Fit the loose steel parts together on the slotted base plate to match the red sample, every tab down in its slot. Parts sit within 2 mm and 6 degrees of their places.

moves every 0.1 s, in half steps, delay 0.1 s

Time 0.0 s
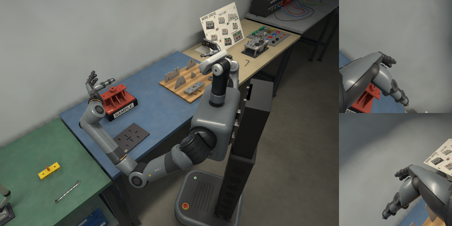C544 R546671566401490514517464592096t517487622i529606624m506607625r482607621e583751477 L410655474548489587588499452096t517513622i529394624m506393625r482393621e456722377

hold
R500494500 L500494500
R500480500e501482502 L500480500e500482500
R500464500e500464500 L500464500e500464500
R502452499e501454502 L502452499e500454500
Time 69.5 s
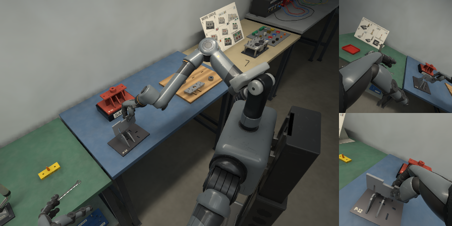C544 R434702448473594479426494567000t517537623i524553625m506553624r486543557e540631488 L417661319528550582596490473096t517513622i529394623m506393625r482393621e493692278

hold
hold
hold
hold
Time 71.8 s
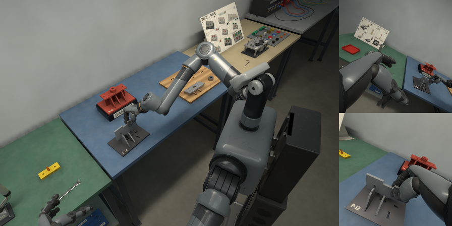C544 R434712449472594480426492566000t517537623i524553625m506553624r486543557e538636489 L417661319528550582596490473096t517513622i529394623m506393625r482393621e493693278

hold
R502496499
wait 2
R503500501
R503502501
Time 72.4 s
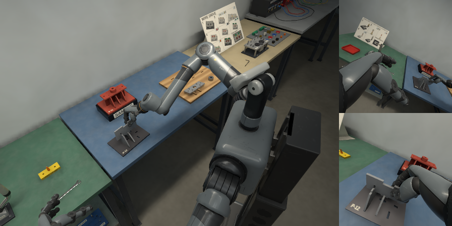C544 R434712449472594480426492566000t517537623i524553625m506553624r486543557e538636489 L417661319528550582596490473096t517513622i529394623m506393625r482393621e493693278

R503508501
R503514501
R503518501
R500516500
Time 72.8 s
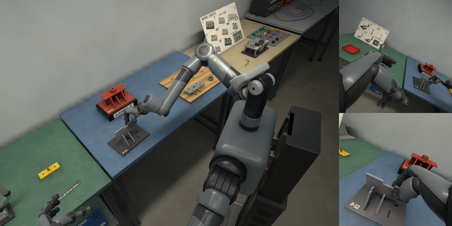C544 R434715449472594480426492566000t517538623i524553625m506553624r486543557e537638489 L417661319528550582596490473096t517513622i529394623m506393625r482393621e493693278

R500512500
R502508499
R502502499
hold
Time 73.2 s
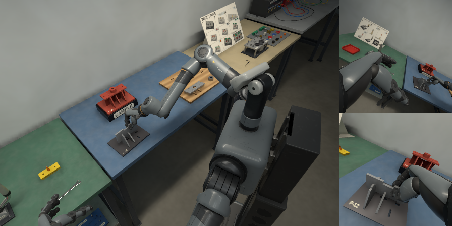C544 R434718449472594480426492566000t517538623i524553625m506553624r486543557e536640489 L417661319528550582596490473096t517513622i529394623m506393625r482393621e493693278

hold
R502500499
R502504499
R503508501
R503510501
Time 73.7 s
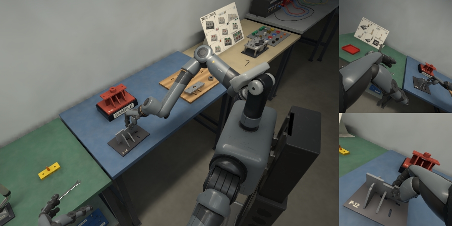C544 R434719449472594480426492566000t517538623i524553626m506553624r486543557e536641489 L417661319528550582596490473096t517513622i529394623m506393625r482393621e493693278

R500512500e492504495
R500512500
R500510500
R503510501
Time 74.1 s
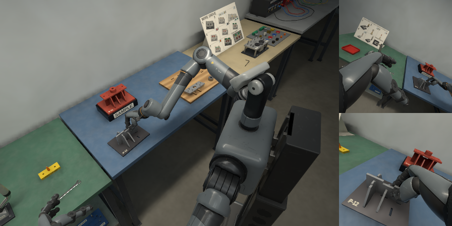C544 R434722449472594480426492566000t517538623i524553625m506553624r486543557e535642489 L417661319528550582596490473096t517513622i529394623m506393625r482393621e493692278

R503508501
R503506501
hold
hold
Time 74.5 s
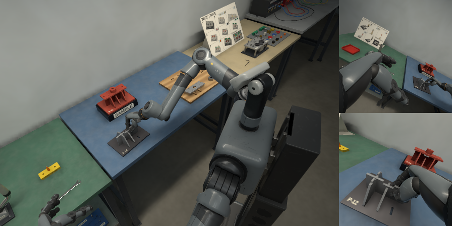C544 R434724449472594480426492566000t517538623i524553625m506553624r486543557e535644489 L417661319528550582596490473096t517513622i529394623m506393625r482393621e493692278

R500502500500500500500t503520492i499486494m500492496
Rt500499500i500499500m500499500
Ri500501500m500501500
Rt500499500i500501500m500502500
Rt500499499i500502499m500502499
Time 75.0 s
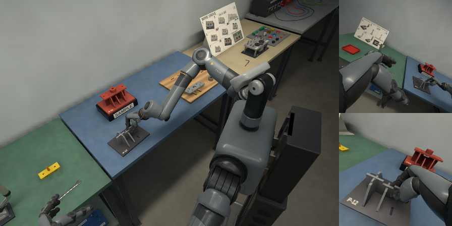C544 R434724449472594480426491566003t517535623i524555626m506554625r486543557e535644489 L417661319528550582596490473096t517513622i529394623m506393625r482393621e493692278

Rt500498500i500503500m500503500
Rt500492500i501513500m500508500r500498503
Ri501510499m500508500r500499504
Rt500496500i501506499m500506500r500498509
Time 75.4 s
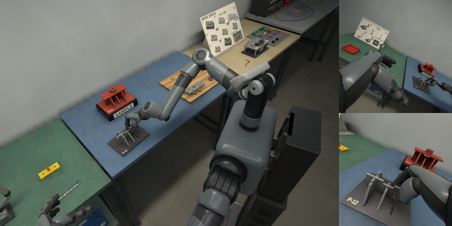C544 R434724449472594480426492566011t517532623i525559626m506559624r486543557e535644489 L417661319528550582596490473096t517513622i529394623m506393625r482393621e493692278

Ri500500499
Rt500501500r500499506
Rr500500507
Rr500500508
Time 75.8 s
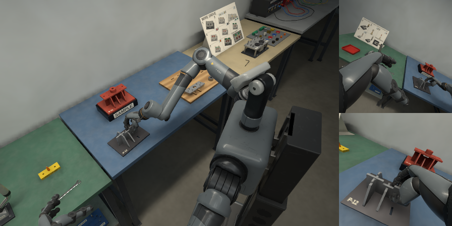C544 R434723449472594481426491566020t517528623i525565625m506564624r487540564e535643489 L417661319528550582596490473096t517513622i529394623m506393625r482393621e493692278

Rr500500508
R500504500r500501506
R498494501r500501505
R497476502r500501503
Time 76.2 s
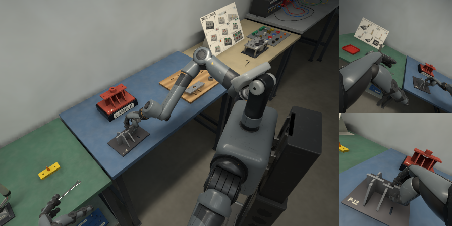C544 R434723449472594481426491566020t517528623i525565624m506565624r487539570e535643489 L417661319528550582596490473096t517513622i529394623m506393625r482393621e493692278

R497450502r500501501e513468498
R503430505500500500500r500500496e521456499
R509422511502500499500r500500495e528452499
R520430527506500494500t500499500i500501500m500502500r500500495
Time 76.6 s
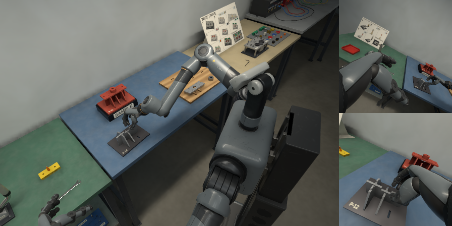C544 R434714449472594480426492566020t517528623i525565624m506565624r487541572e537637489 L417661319529550582596490473096t517513622i529394623m506393625r482393621e493692278

R537448553510502489500
R549466575513502487500m500501500
R557486587513502484500i500501500e558478520
R561496589515504483500e556482516
